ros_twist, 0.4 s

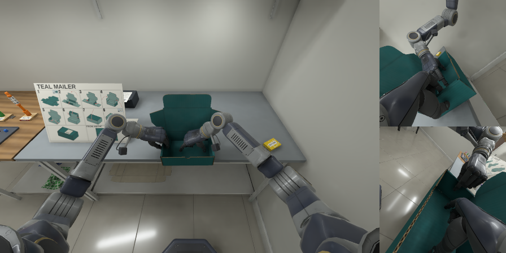R 527 -9 812, 8 0 -100, 2 100 1, 74, tips 15 -14 122, 15 105 124, 6 43 74, -10 40 66, -22 39 59. L 517 120 853, 15 -25 -96, -4 96 -26, 6, tips 15 -30 124, 16 -58 126, 7 -45 62, -10 -43 56, -22 -41 51. Base. Camera 112 0 1396, 71 0 -71, 1 -100 0

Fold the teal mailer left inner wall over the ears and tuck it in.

right_twist: {linear: {x: 0.001, y: 0.000, z: 0.000}, angular: {x: 0.00, y: 0.00, z: 0.00}}
right_gripper: {position: 0.059}
right_thumb: {thumb_x: 0.000, thumb_y: 0.000, thumb_z: 0.000}
right_index: {index_x: 0.000, index_y: 0.000, index_z: 0.000}
right_middle: {middle_x: 0.000, middle_y: 0.000, middle_z: 0.000}
right_ring: {ring_x: 0.000, ring_y: 0.000, ring_z: 0.000}
right_little: {little_x: 0.000, little_y: 0.000, little_z: 0.000}
left_twist: {linear: {x: 0.000, y: -0.006, z: -0.013}, angular: {x: 0.57, y: 0.02, z: -0.01}}
left_gripper: {position: 0.000}
left_thumb: {thumb_x: -0.003, thumb_y: 0.023, thumb_z: 0.006}
left_index: {index_x: -0.007, index_y: -0.021, index_z: 0.010}
left_middle: {middle_x: 0.000, middle_y: 0.003, middle_z: 0.003}
left_ring: {ring_x: 0.000, ring_y: 0.000, ring_z: 0.000}
left_little: {little_x: 0.000, little_y: 0.000, little_z: 0.000}
cmd_vel: {linear: {x: 0.000, y: 0.000}, angular: {z: 0.000}}
